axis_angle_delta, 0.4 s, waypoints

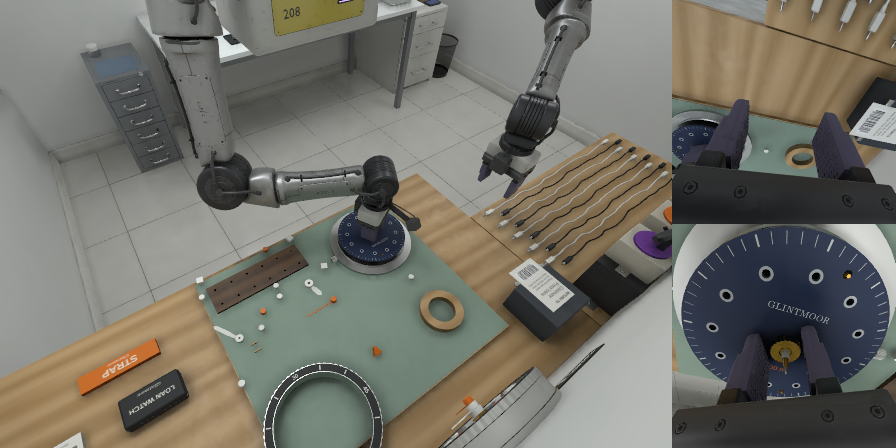R 325 -6 60, 0 0 -100, 48 -88 0, 33. L 451 248 191, 0 1 -100, 100 9 0, 60. Base. Camera 736 -409 756, -52 37 -77, 56 83 2

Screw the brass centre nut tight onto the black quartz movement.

right position: 0.0 0.0 0.0; rotation: 0.00 0.01 1.00 48.9
left position: 0.0 0.0 0.0
